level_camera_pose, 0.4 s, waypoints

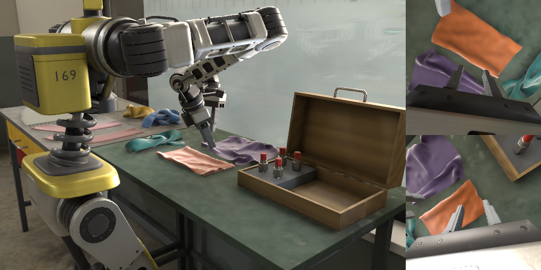R 15 345 1118, 35 92 18, 28 9 -96, 44. L 5 342 1268, -10 99 -13, -83 -1 56, 44. Base. Camera 1207, 0 28 96, 100 1 0
R504586529535592518528509404044 L501586567490599487417499556044 B500500500

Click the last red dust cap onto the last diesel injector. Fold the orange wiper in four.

R502592525537587534560506420044 L516594540476597489438494578044
